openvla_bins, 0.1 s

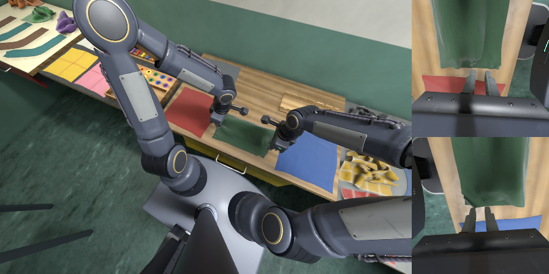R 286 36 615, 0 41 91, 44 -82 36, 18. L 61 -65 659, 0 40 91, -44 82 -36, 18. Base. Head 30 66. Camera 1464, 0 -40 -91

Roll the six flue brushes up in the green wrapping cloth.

127 125 130 128 128 128 134 132 127 129 128 128 128 135 128 128 128 128 128
